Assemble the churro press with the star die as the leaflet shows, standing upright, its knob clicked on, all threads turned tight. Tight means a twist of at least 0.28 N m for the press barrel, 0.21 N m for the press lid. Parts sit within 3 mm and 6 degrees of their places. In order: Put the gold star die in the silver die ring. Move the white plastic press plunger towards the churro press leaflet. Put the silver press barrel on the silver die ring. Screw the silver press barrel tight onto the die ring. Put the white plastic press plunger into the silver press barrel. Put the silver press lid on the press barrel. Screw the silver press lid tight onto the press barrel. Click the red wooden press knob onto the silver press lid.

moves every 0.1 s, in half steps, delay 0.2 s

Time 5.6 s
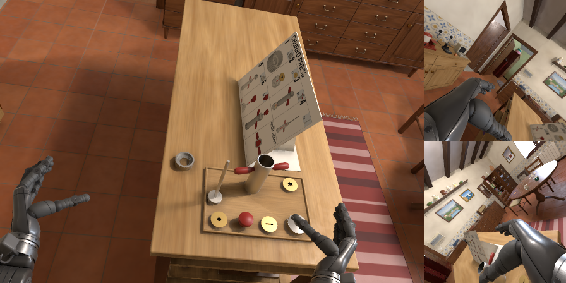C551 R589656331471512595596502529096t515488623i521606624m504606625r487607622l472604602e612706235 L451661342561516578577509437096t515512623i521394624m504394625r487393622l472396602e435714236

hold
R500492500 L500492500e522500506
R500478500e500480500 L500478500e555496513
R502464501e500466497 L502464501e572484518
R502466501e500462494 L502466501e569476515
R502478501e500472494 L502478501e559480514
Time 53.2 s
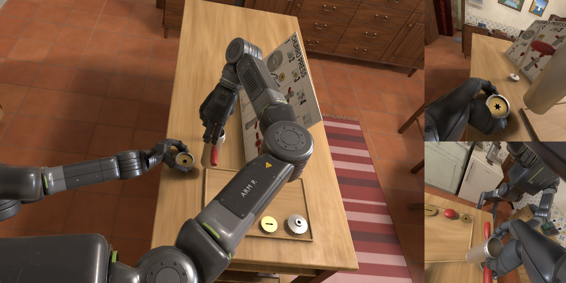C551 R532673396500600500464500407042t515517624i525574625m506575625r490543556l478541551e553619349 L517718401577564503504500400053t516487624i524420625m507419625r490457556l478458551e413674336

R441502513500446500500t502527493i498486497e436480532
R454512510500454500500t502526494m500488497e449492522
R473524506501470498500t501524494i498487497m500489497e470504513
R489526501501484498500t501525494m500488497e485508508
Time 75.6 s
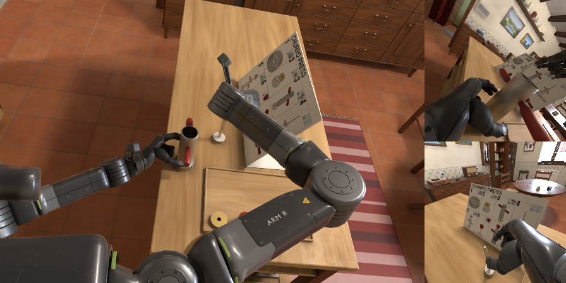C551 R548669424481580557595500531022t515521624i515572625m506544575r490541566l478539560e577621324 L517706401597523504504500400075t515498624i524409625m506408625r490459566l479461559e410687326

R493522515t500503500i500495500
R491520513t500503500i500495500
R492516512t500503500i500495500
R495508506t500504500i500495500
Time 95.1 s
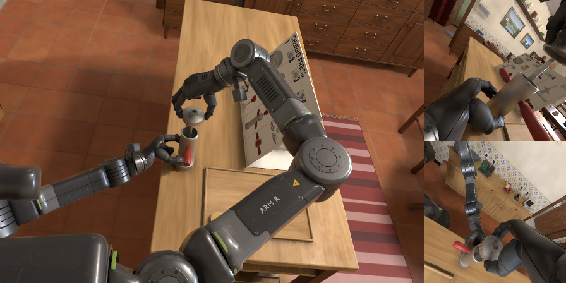C551 R518662401500600500400500505052t516512624i524580625m506579625r490543556l478542551e570616333 L516706401597523504504500400043t515483624i524425625m506425626r490457556l478458551e410687326

R500496494
R500496494t502535492i498483497m500483495e502494494
Rt502533492i498484497
Rt502532493m500484495
Ri498485498
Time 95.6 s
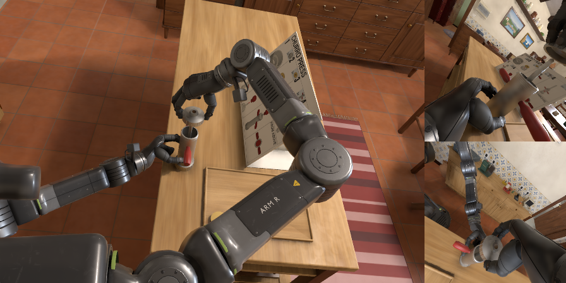C551 R518662400500600500400500505052t516512624i524580625m506579625r490543556l478542551e571616332 L516706401597523504504500400043t515483624i524425625m506425626r490457556l478458551e410687326

hold
R497500497i499484498
R497512500t502533493
R497528500
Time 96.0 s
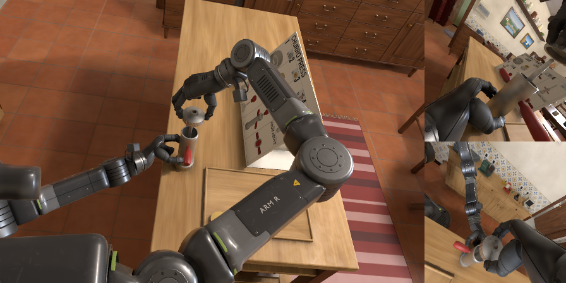C551 R518662400500600500400500505053t516512624i523580625m506579625r490543556l478542551e571616332 L516706401597523504504500400043t515483624i524425625m506425626r490457556l478458551e410687326

R497540500
R498546499 Lt504454482i498524494m499523492
R498548499
R498546499
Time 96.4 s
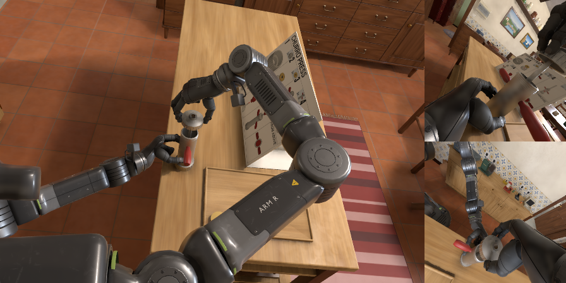C551 R517669401500600500400500505052t516512624i524580626m506579625r490543556l478542551e571619333 L516706401597523504504500400043t515483624i524425625m506425626r490457556l478458551e410687326

R498538499
R500526497500504500500e503506497
R500510497500520500500e510494485
R500500497501542498500
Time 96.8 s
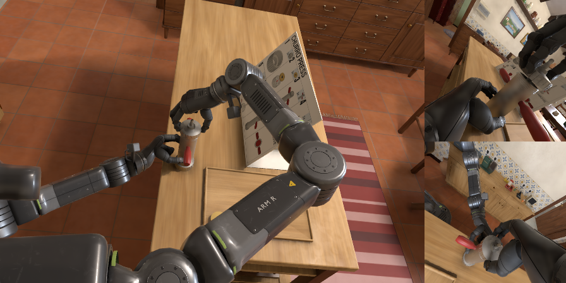C551 R518677401500600499400500505052t516512624i524580626m506579625r490543556l478542551e571621333 L516706401597523504504500400043t515483624i525425626m506425626r490457556l478458551e410687326

R500502497501566498500
R500502497500584500500t503534492i497483497m500483495
R501502496500588500500
R500502497500582500500t504535492
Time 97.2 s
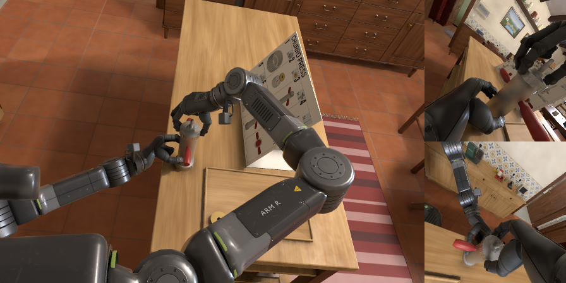C551 R518678401500600500407500538052t515512624i524580626m506579625r490543556l478542551e576620325 L517706401597523504504500400043t515483624i525425626m506425626r490457556l478458551e410687326

R500502497500578500500t504536491i498482497m500482495
R500502497500578500500
R500502497500578497500t504537491e504514498
R500502497500582497500
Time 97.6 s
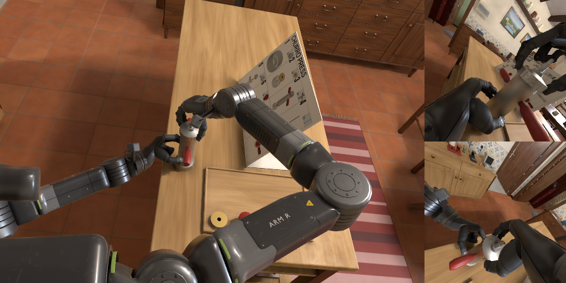C551 R518679401499600500443500582052t515512624i524580626m506579625r490543556l478542551e579619320 L517706401597523504504500400043t515483624i525425626m506425626r490457556l478458551e410687326

R501502496498588499500
R498502496500594500500
R498502496500600497500t503536491e461482557
R498502496500604497500
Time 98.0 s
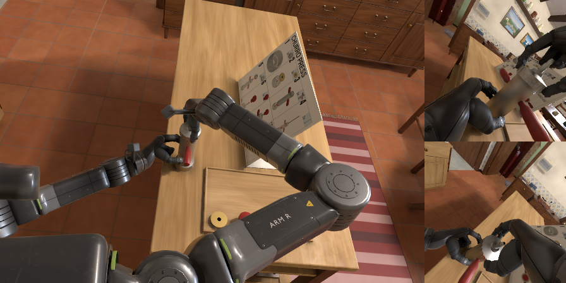C551 R518679401499600500497500600052t516512624i524580626m507579625r490543556l478542551e576620325 L517706401597523504504500400043t515483624i525425626m506425626r490457556l478458551e410686326

R500502497498606499500e434476576
R500502497498606499500
R498502496498606499500
R498502496497606497500e429498563
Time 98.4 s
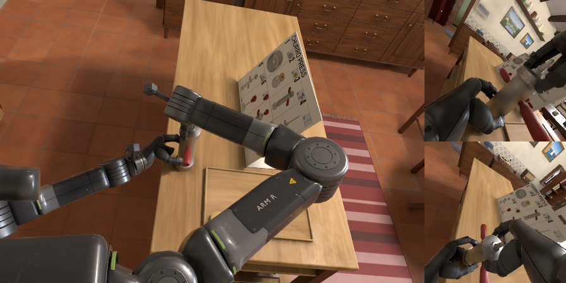C551 R518679401499600500563500578052t516512624i524580626m507579625r490543556l478542551e565616338 L517706401597523504504500400043t515483624i525425626m506425626r490457556l478458551e410687327

R498502496497606497500e425486556
R498502496497600497500e425472546
R498500496498580499500e444476531
R498500496498558499500
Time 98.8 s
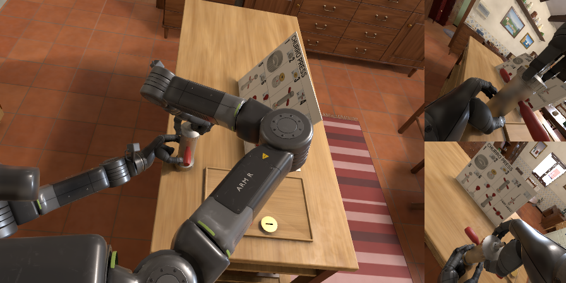C551 R518679400500600500599500516052t516512624i524580626m507579625r490543556l478542551e551613350 L517706401597523504504500400043t515483624i525425626m506425626r490457556l478458551e410687327

R498500496500530500500
hold
hold
Rt503533493i498484497m499484496
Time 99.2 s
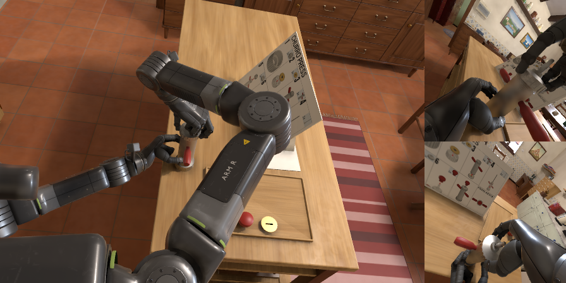C551 R518679400500600500598500482052t516512624i524580626m507579625r490543556l478542551e547612352 L517706401597523504504500400043t515483624i525425626m506425626r490457556l478458551e410687326

R500502497498494499500t501515498i499493499m500493498
R500502497498474499500t500499500i500501500m501500500
R500500497500450500500m501501500
R501500498500420500500t499499500i500502500m500502500e543488469
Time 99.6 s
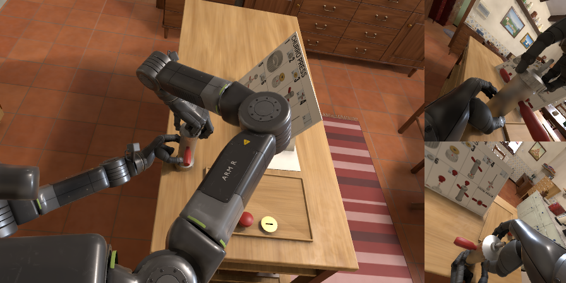C551 R518679400500600500599500488054t517510624i524580625m506579625r490543556l478542551e547611352 L517706401597523504504500400043t515483624i525425626m506425626r490457556l478458551e410687326

R500498500500396500500t499499500i500502500m500502500
R500496500500382500500t499498500i500504500m500504500
R500494500500378500500t499498500i500502500m500502500e584506427
R498494499500378500500
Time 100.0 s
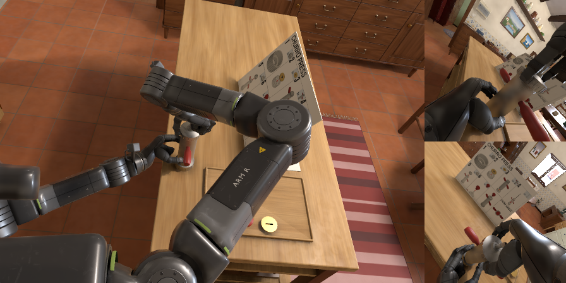C551 R518679401500600499591500542059t516508624i524582625m507581625r490543556l478542551e554610347 L517706401597523504504500400043t515483624i525425626m506425626r490457556l478458551e410687326

R497494500500382500500t500499500r500499501l500499501
R497496500502386501500t500501500r500498504l500499503e569532420
R497494500502394501500t500502500l500499503
R497494500502404501500t500503500i500499500r500499507l501499505
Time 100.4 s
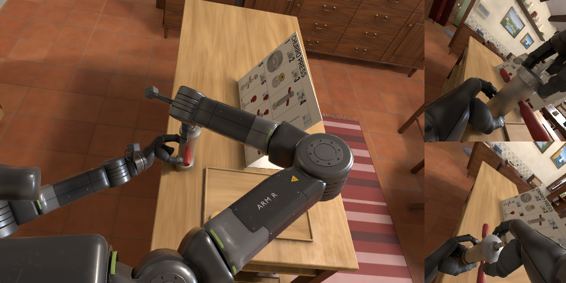C551 R518679401501600498529501596062t516506624i524584625m507583625r490542557l478541551e570613332 L517706401597523504504500400043t515483624i525425626m506425626r490457556l478458551e410687327

R497496500502414501500
R500496500500420503500t499502500l500500502
R500496500500422503500r500500502l500500502
R499496502502424501500e500522506
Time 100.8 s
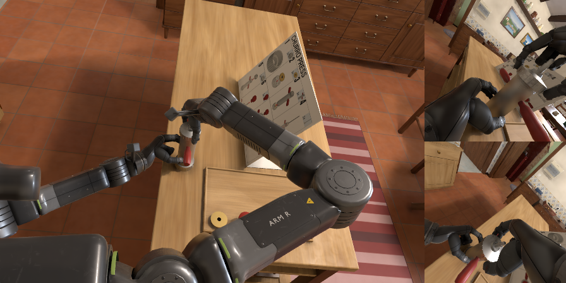C551 R518679401501600499458502591059t516509624i524583625m507583625r490541564l479540556e578618321 L517706401597523504504500400043t515483624i525425626m506425626r490457556l478458551e410687326

R497496500502422501500r500500501l500500502
R497498497502418501500e488532529
R497498497502408501500l500500501e477536541 Le502504501
R495498496500398500500
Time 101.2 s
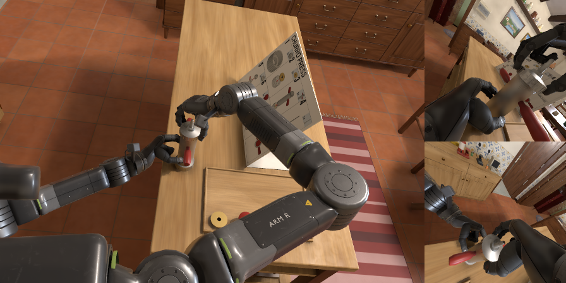C551 R518679402501600500417501556059t515510624i524583625m507583625r490541565l478540558e577623324 L517706401597523504504500400043t515483624i525425626m506425626r490457556l478458551e410686326

R494496498500388500500l501499501
R495496496500384500500
R497498497500380500500
R498498496500380500500e413492578
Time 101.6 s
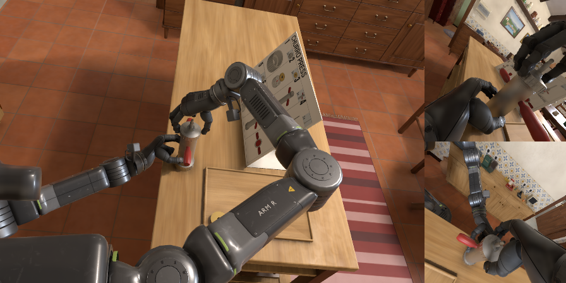C551 R518679401500600500401500484059t515510624i524584625m507583625r490541565l479539560e568627337 L517706401597523504504500400043t515483624i525425626m506425626r490457556l478458551e410687326

R498498496498380499500 Li497525493
R500496497500382497500
R498498496500380497500e421484545
R498498496501386498500e434458533 Le503500500
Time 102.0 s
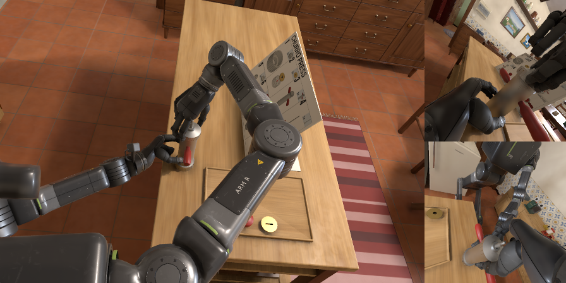C551 R518679401499600500446499416059t515510624i524583625m507583625r490541565l479539560e550627352 L517706401597523504504500400043t515483624i525425626m506425626r490457556l478458551e410687326

R500496497501406496500t500501500e450448518
R503496497501432496500
R503494497500464497500e483484507
hold
